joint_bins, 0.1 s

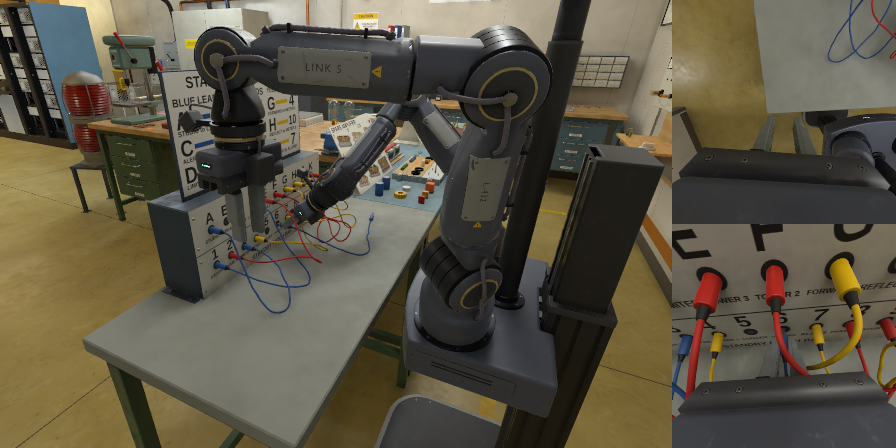R joints -7 47 26 107 -113 49 109, 572 -27 80, 75 0 -67, 0 -100 0, 12. L joints 43 -3 24 83 -18 93 -30, 340 420 309, 0 0 -100, -15 -99 0, 26. Torso joints 524. Base. Camera 19 797 544, 39 -81 -43, -90 -44 1

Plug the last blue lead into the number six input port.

128 129 127 124 129 126 125 0 128 128 128 128 128 128 128 59 128 128 128 128
